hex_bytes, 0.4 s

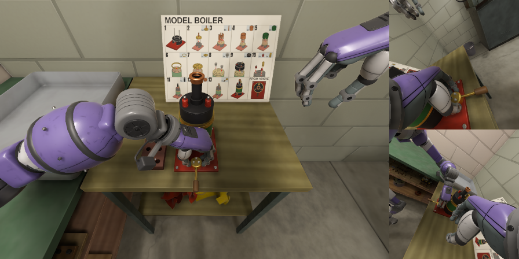R 231 178 235, 0 100 0, -97 0 26, 31, tips 15 24 125, 24 70 126, 6 70 125, -10 40 66. L 6 383 227, 1 100 4, -97 2 -25, 24, tips 14 -26 124, 24 -64 125, 6 -65 125, -10 -43 56. Base. Head 0 48. Camera 411, 0 74 67, 100 0 0

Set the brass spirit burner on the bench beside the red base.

800800800800800800AD08008008008008008008008008008008008007FF7FF804800800800C067ED8ED83F81177382D7FE7A1822800800800800800800800800
